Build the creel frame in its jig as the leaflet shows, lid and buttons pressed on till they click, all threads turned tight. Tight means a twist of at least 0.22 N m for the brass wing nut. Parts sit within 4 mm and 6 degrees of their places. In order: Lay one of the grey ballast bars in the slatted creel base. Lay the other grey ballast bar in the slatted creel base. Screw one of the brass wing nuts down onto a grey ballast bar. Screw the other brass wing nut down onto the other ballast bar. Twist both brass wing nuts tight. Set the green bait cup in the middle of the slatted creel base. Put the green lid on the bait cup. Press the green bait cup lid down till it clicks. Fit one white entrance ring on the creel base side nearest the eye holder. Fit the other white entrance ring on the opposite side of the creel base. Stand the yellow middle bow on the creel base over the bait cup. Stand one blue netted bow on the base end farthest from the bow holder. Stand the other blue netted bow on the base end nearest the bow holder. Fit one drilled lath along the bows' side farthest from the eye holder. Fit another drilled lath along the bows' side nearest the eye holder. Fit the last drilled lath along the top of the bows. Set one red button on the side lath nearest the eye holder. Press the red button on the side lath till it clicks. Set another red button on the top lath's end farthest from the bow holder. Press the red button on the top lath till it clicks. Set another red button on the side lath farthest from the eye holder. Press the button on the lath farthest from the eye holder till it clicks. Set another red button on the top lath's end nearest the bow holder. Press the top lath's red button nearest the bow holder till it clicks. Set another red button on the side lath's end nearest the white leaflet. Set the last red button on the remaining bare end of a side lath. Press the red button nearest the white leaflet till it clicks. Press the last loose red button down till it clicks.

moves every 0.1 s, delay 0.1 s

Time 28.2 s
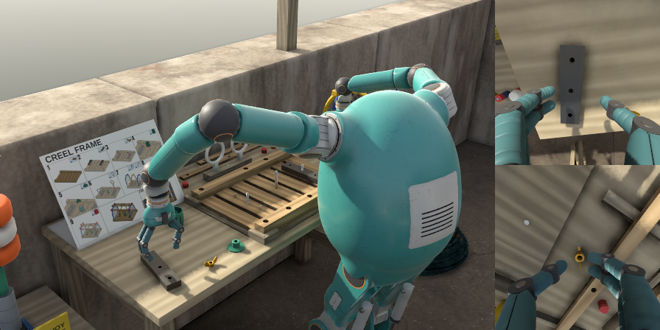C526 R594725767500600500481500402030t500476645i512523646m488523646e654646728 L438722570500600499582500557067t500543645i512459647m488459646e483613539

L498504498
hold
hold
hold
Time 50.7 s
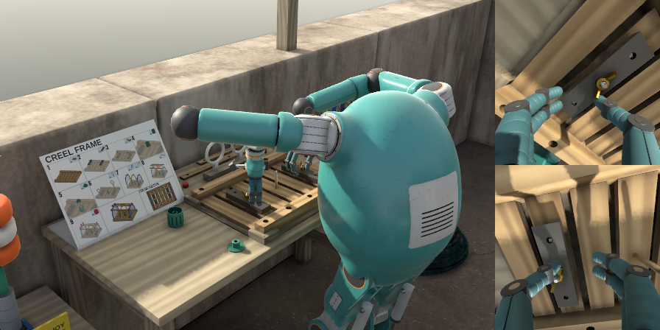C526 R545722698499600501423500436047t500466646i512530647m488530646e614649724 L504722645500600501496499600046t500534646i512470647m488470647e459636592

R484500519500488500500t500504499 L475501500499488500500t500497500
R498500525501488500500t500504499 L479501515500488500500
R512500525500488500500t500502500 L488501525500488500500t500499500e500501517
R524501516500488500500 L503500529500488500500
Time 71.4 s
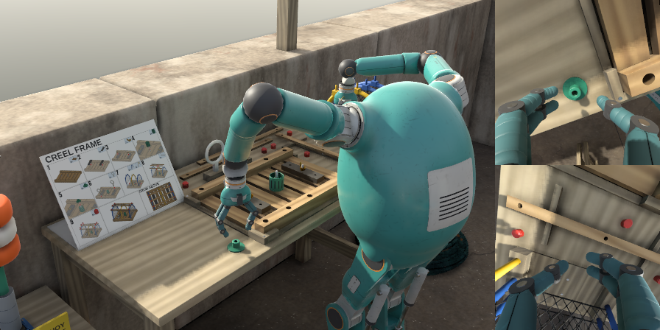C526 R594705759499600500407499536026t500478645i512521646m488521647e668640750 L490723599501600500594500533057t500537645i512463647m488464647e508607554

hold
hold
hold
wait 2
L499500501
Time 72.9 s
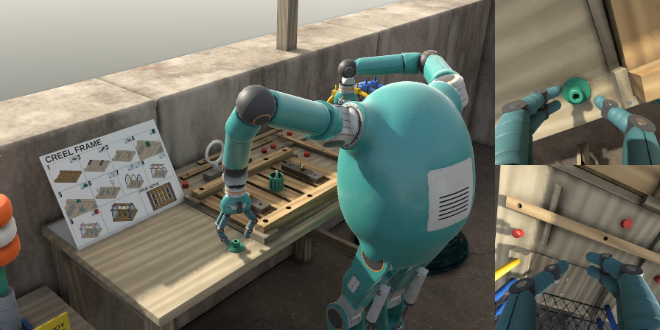C526 R594705759499600500407499536026t500478645i512521646m488521647e668640750 L490729598500600499594500534048t500533645i512468647m488468647e504610556

L500507500t500495500i500505500m500505500
L500506499t500495500i500505500m500505500
L500506500t500495500i500505500m500505500
Lt500495500i500505500m500505500
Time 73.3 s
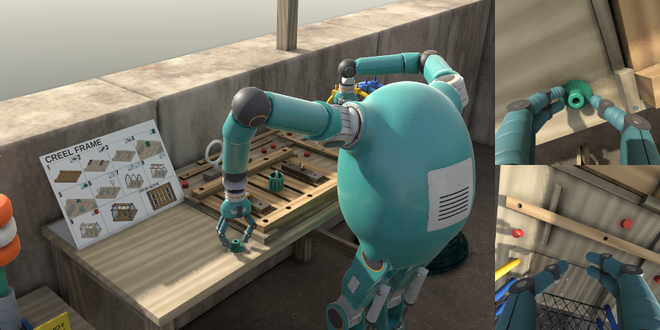C526 R594705759499600500407499536026t500478645i512521646m488521647e668640750 L490732598500600499594500534036t500527645i512474647m488474647e502611558

Lt500495500i500505500m500505500
Lt500495500i500505500m500505500
Lt500495500i500505500m500505500
L500500500t500495500i500505500m500505500
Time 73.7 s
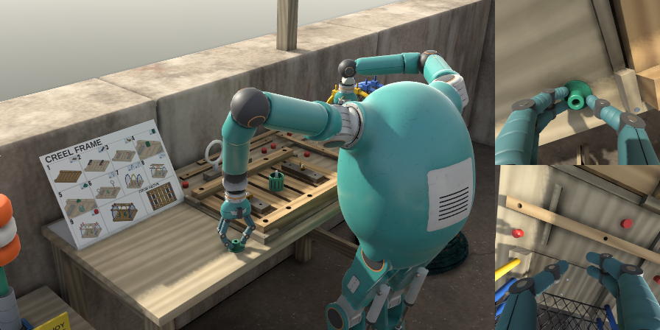C526 R594705759499600500407499536026t500478645i512521646m488521647e668640750 L490732598500600499594500534024t500521645i512479647m488480647e501612559

Lt500495500i500505500m500505500
Lt500495500i500505500m500505500
Lt500501500i500505500m500501500
Lt500497499i500503499m500504499
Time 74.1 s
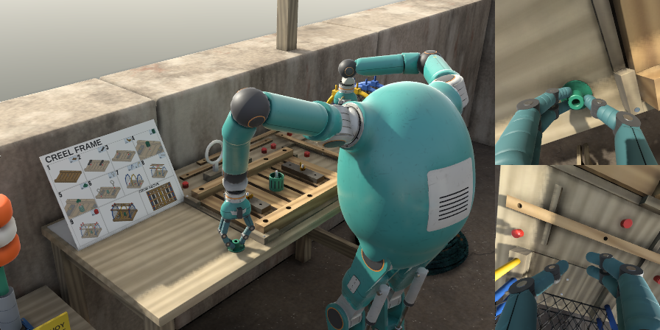C526 R594705759499600500407499536026t500478645i512521646m488521647e668640750 L490732598500600499594500534016t500517646i512484647m488483647e501612559

Lt500490496i500506497m500508497
Lt500484494i500509496m500511496
Lt500487495i500507497m500509497
Li500508497
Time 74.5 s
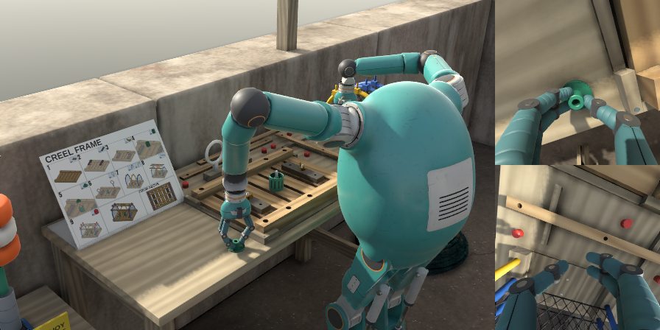C526 R594705759499600500407499536026t500478645i512521646m488521647e668640750 L490732598500600499594500534014t500516645i512485646m488484647e501612559

Lm500510496
L500498501
L499486504e510496492
L497474511e514494488
L496473529
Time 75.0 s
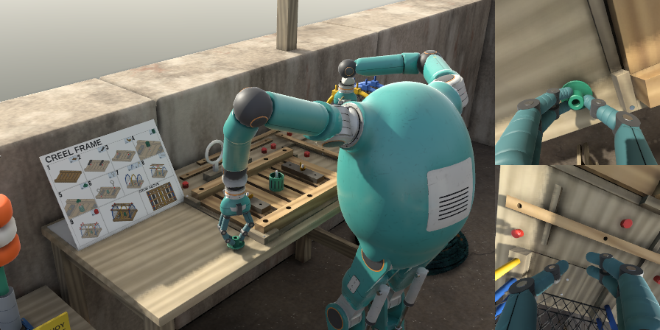C526 R594705759499600500407499536026t500478645i512521646m488521647e668640750 L489728600500600499594500534014t500516645i512485646m488484647e503611557

L495477546
L496483556
L499485559500500501500
L505485558
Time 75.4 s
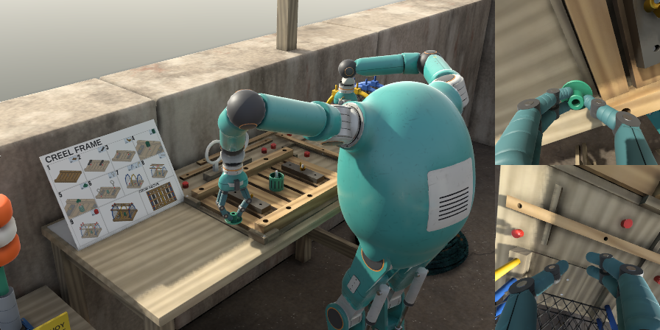C526 R594705759499600500407499536026t500478645i512521646m488521647e668640750 L488719620500600499594500533014t500516645i512485646m488484647e498614560

L510485557
L514485556
L518485555
L524485553
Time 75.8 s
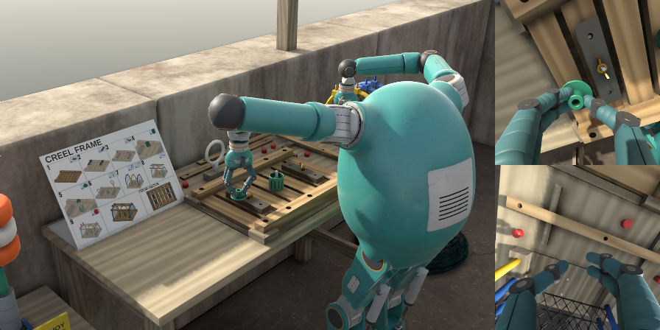C526 R594705759499600501407499536026t500478645i512521646m488521647e668640750 L493712645500600499594501533014t500516645i512485646m488484647e486621576

L529485551e484508552
L534485548e488506554
L537486545e493505556
L541490541e497507556
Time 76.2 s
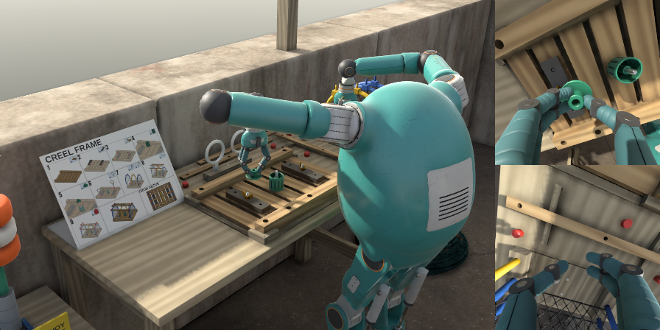C526 R594705760499600500407499536026t500478645i512521646m488521647e668640750 L507705667500600499594501533014t500516645i512485646m488484647e479626598

L542495537e501508555
L534505528
L522514517
L511511507
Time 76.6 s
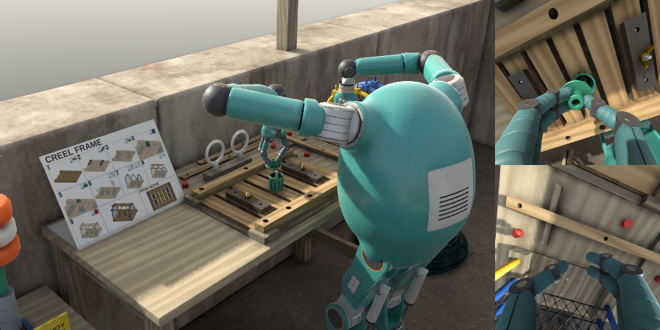C526 R594705760499600500407499536026t500478645i512521646m488521647e668640750 L523705682499600499594501533014t500516645i512485646m488484647e479630622

hold
L500500499501500499500
hold
hold
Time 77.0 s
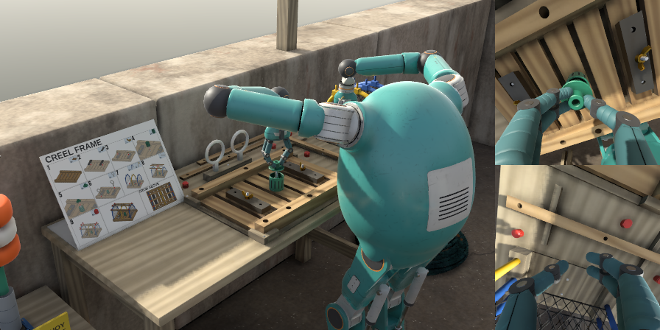C526 R594705759499600500407499536026t500478645i512521646m488521647e668640750 L524707682500600500594500533014t500516645i512485646m488484647e479632625

L500507500
L500512500501500499500
L500512500
L500510500
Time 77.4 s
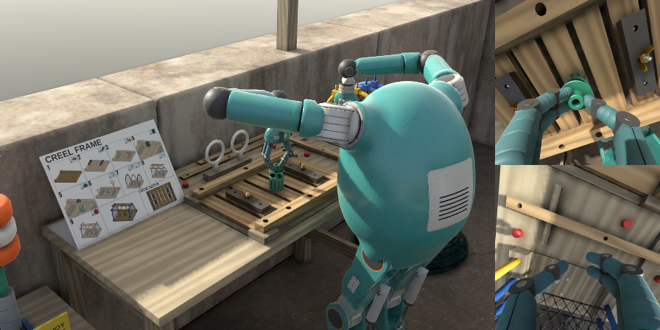C526 R594705760499600500407499536026t500478645i512521646m488521647e668640750 L524710682501600501594499533014t500516645i512485646m488484647e479633625

L500510500
L500510500
L500506500
L500502499
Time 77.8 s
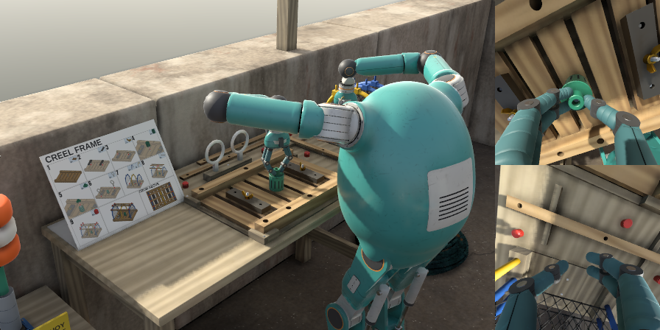C526 R594705760499600500407499536026t500478645i512521646m488521647e668640750 L524714683501600501594499533014t500516645i512485646m488484646e479636626

Lt500487495i500509497
Lt500485494i500510497m500512496
Lt500488495i500508497m500509497
L500502499t500496498i500503499m500503499
Lt500501500i500499500m500499500
Lt500502500i500498500m500498500
Lt500503500i500497500m500497500
L500500500t500504500i500496500m500496500
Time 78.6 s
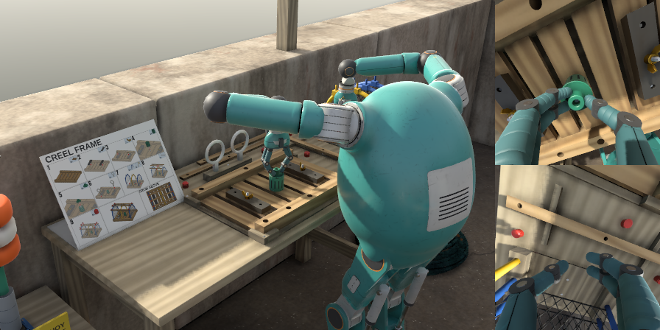C526 R594705759499600500407499536026t500478645i512521646m488521647e668640750 L524714682501600501594499533018t500518645i512484646m488483646e479636626

L500498500t500506500i500493500m500493500
L500494500i500493500m500492500
L499489500i500496500m500497500
L495486499t500501500i500499500
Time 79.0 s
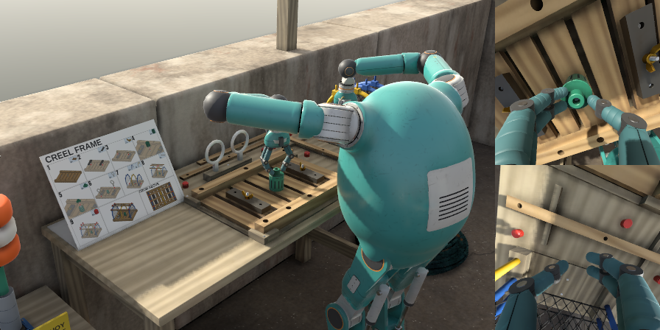C526 R594705759499600500407499536026t500478645i512521646m488521647e668640750 L524713682501600501594499533030t500524645i512477646m488476646e479635625

L491486497
L487492496499500501500
L486499496
L490506498
